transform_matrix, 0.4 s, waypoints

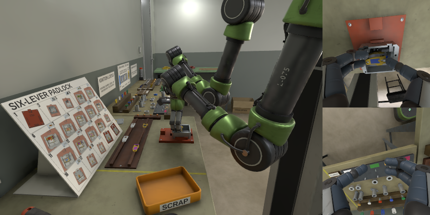R 331 -571 107, 0 0 -100, 17 98 0, 34, tips 0 -26 130, 12 25 131, -12 25 131. L 325 -151 43, -1 -2 -100, -19 -98 2, 37, tips 0 28 129, 12 -24 130, -12 -29 131. Base. Camera 330 602 372, 8 -95 -30, -100 -8 -2
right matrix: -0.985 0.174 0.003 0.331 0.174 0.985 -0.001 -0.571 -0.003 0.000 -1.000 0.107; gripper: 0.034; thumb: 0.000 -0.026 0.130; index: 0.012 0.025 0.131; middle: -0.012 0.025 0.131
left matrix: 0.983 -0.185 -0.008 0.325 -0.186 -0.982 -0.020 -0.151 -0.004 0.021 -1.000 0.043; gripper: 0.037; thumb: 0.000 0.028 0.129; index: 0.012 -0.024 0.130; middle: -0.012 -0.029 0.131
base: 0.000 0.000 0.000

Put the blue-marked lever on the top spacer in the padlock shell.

right index: 0.012 0.024 0.131
left matrix: 0.983 -0.185 -0.008 0.325 -0.185 -0.982 -0.020 -0.151 -0.004 0.021 -1.000 0.041; gripper: 0.022; thumb: 0.000 0.026 0.129; index: 0.012 -0.025 0.130; middle: -0.012 -0.024 0.130
